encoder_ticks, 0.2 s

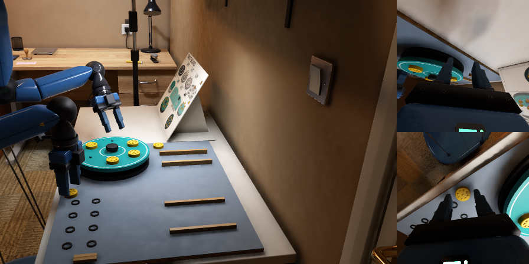R joints -24 -18 120 0 -102 46, 301 -116 823, 0 1 -100, 37 93 1, 51. L joints 26 -9 110 35 -96 -79, 416 243 850, 30 -48 -82, 84 54 0, 45. Torso joints 708. Base. Camera 474 -1076 1388, 18 90 -39, 98 -18 4
1775,1844,3414,2052,887,2570,51,2349,1950,3298,2441,954,1154,45,708,0,0,2048

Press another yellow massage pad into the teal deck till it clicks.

1775,1844,3404,2052,898,2570,51,2349,1950,3298,2441,954,1154,45,708,0,0,2048
